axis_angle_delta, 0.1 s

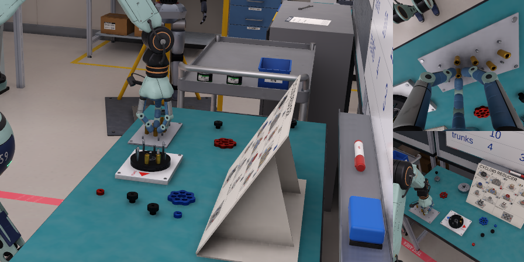R 390 247 33, 0 1 -100, 75 66 0, 13, tips 0 -13 147, 13 7 146, -12 8 146. Base. Camera 957 -1376 656, -25 90 -34, 96 28 5

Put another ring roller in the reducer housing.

position: 0.0 0.0 -0.2; rotation: 0.45 -0.84 0.29 0.1; gripper: 0.0; thumb: 0.0 0.5 0.0; index: -0.4 -0.2 0.0; middle: 0.4 -0.3 0.0
